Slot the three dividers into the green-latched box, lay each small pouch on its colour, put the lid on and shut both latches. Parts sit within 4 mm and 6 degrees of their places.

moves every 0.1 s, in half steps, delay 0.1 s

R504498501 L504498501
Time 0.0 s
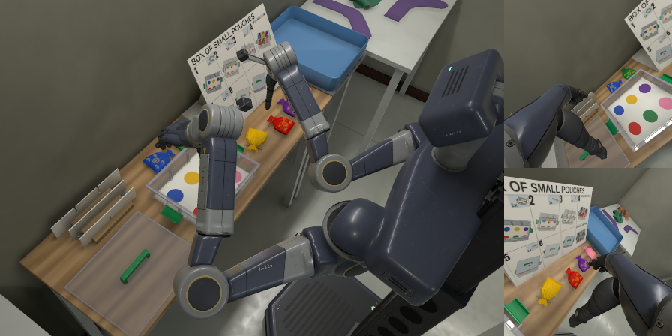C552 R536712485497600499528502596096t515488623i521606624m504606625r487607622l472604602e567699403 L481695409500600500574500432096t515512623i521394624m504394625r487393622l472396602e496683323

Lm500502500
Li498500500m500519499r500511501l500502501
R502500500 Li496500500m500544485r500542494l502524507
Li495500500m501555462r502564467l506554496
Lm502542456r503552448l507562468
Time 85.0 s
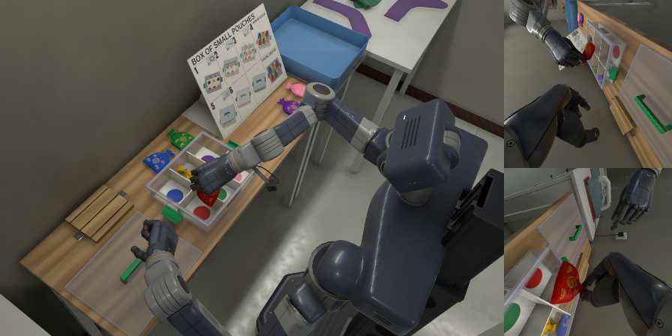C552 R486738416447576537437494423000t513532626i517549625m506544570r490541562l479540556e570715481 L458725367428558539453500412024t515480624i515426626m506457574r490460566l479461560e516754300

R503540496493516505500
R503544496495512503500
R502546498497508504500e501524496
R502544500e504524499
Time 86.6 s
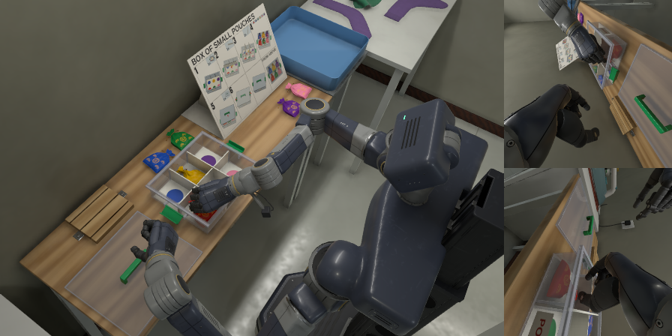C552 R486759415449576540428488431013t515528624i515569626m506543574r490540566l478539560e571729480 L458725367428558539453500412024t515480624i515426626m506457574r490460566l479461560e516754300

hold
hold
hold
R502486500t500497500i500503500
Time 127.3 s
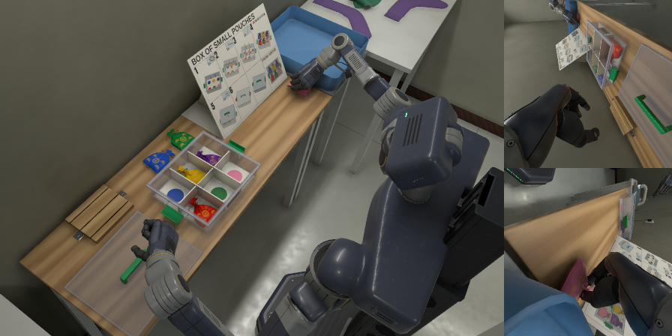C552 R567770559447576537457512411000t514533625i517550625m506544574r490540565l479539560e638730499 L458725367428558539453500412024t515480624i515426626m506457574r490460566l479461560e517754300

Rr500500497
Rm500500497l500500498
Rm500500498r499501498l500501498
Rm500500498
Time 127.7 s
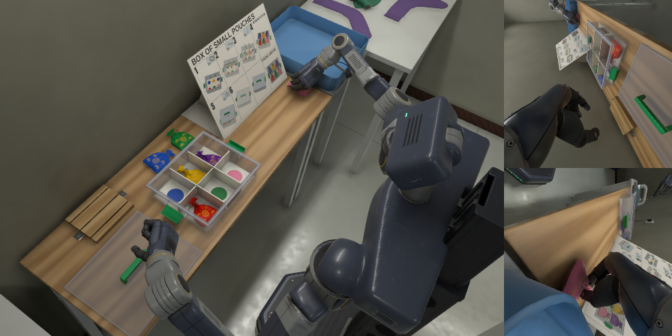C552 R567770559447576537457512411000t514534625i517551625m506544571r491540563l479539557e638730499 L458725367428558539453500412024t515480624i515426626m506457574r490460566l479461560e517754300

hold
hold
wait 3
R500488498
R502474498
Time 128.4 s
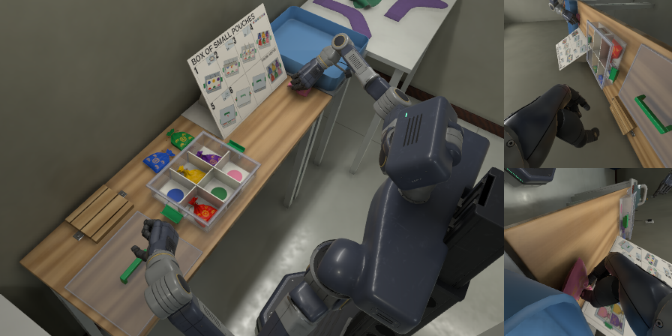C552 R567770559447576537457512411000t514534625i517551625m506544569r490541562l478540556e638730499 L458725367428558539453500412024t515480624i515426626m506457574r490460566l479461560e517754300

R504456499
R505442495e510472503
R502430486e516468502
R495428475500502502500
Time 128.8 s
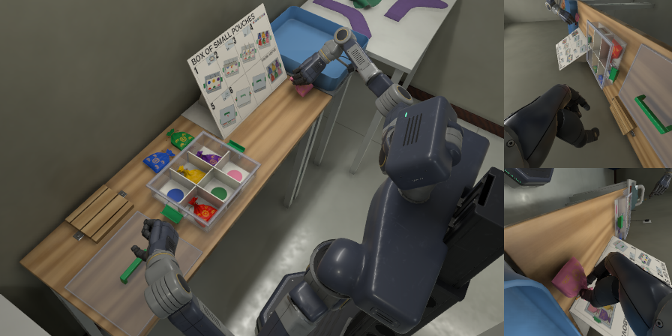C552 R567761559447576537457512411000t515534625i517551626m506544569r490541562l478540556e639726500 L458725368428558538453500412024t515480624i515426626m506457574r490460566l479461560e517754300

R478436453498504502500
R463446428496504501500
R455456415495504503500e528508490
R454464411495506503500e525504491
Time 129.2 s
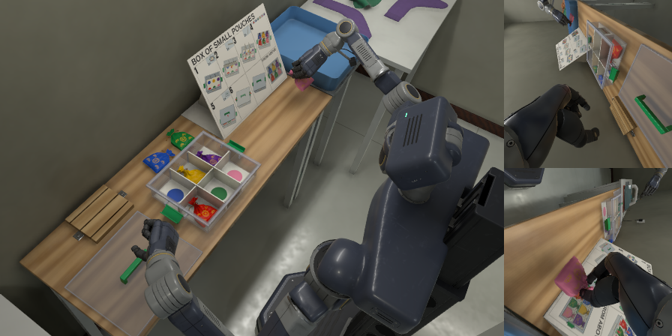C552 R563748549447577537455511412000t515534625i517551626m506544569r490541562l478540556e644724499 L458725367428558538453500412024t515480624i515426626m506457574r490460566l479461560e517754300

R454470409495506503500e519504493
R454472407495504503500
R452474407495504503500
R452476407495504503500e496500501
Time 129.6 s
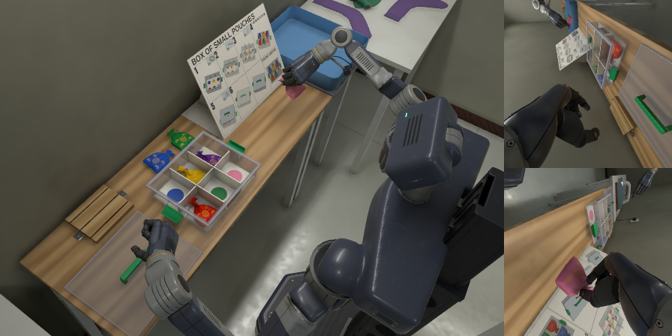C552 R552741530447577537451507413000t515534625i517551626m506544569r490541562l478540556e649725497 L458725367428558538453500412024t515480624i515426626m506457574r490460566l479461560e517754300

R452478407495504503500e491490505
R452480407498504502500e489488507
R452482407498504502500e481486509
R452482407495506503500e474482511
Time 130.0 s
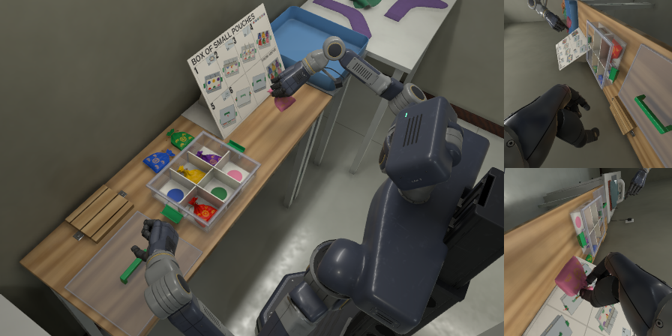C552 R541736510448577537447505415000t515534625i517551626m506544569r490541562l478540556e647724498 L458725367428558538453500412024t515480624i515426626m506457574r490460566l479461560e517754300

R452482407495506503500e470480512
R452484407495504503500e462474513
R452484407495504503500e452470514
R454484407497504504500e448466513
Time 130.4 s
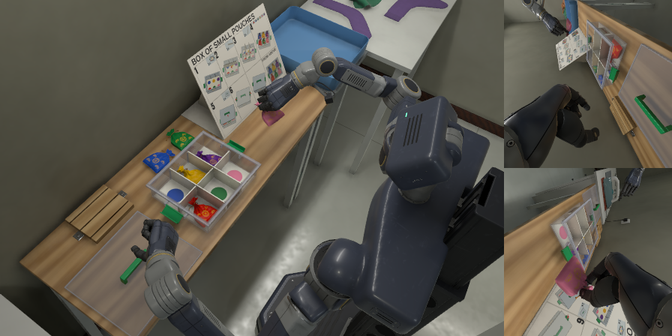C552 R530733489448577537444501417000t515535625i517551626m506544569r490541562l478540556e640718501 L458725367428558539453500412024t515480624i515426626m506457574r490460566l479461560e517753300

R454486407497504504500e438460510
R452486407495506503500e434456507
R452488407495506503500e425454502
R456494409495504503500e420462495
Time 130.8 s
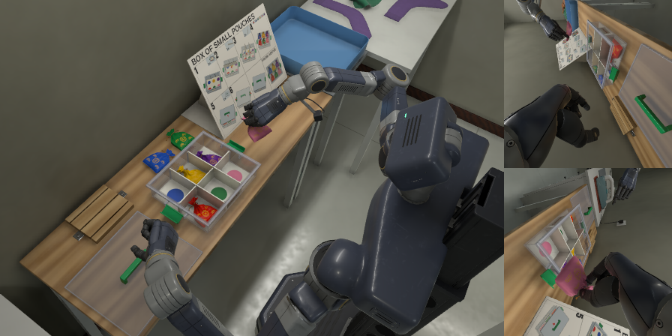C552 R519730469448577537441498420000t515534625i517551625m506544569r490541562l478540556e627709503 L458725367428558539453500412024t515480624i515426626m506457574r490460566l479461560e517753300

R462508424497504504500e430474492
R473526444
R488536470498502502500
R499536492
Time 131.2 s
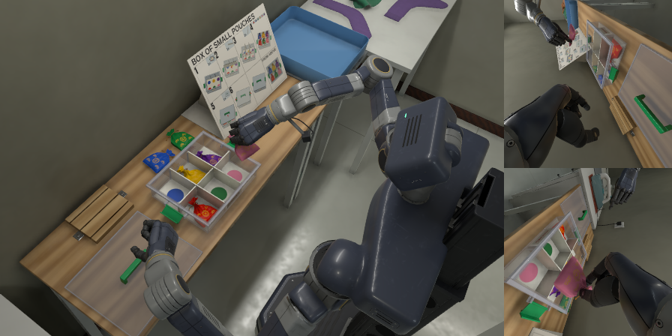C552 R510732453448576538438496421000t515534625i517551625m506544569r490541562l478540556e612703502 L458725367428558539453500412024t515480624i515426626m506457574r490460566l479461560e517754300

R504524501
hold
hold
hold
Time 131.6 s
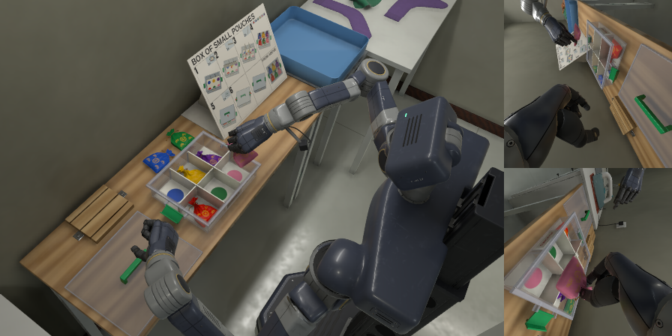C552 R510737451447576537438495422000t515534625i517551625m506544569r490541562l478540556e611706502 L458725367428558539453500412024t515480624i515426626m506457574r490460566l479461560e517754300

hold
hold
R504498503
hold
